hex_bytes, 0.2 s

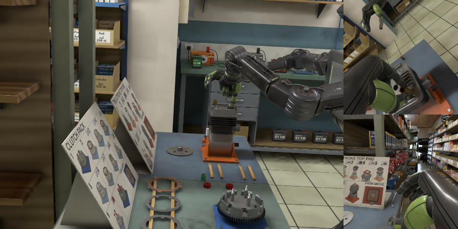R 217 397 1910, -48 62 -61, -85 -49 18, 47, tips 15 16 124, 21 78 126, 4 78 126, -13 78 122, -28 80 109. L 253 386 1564, 0 100 0, -2 0 -100, 0, tips 15 -35 124, 18 -57 126, 6 -44 65, -10 -41 57, -21 -41 52. Base. Camera 611, 1 27 96, 100 -5 0

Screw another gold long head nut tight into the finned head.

7F78058018008008008318008008008008008008008008008008008008008008007FA7F67F7811804A64FFF7DF8C784D7EA725863804800811800800800800800800800800800
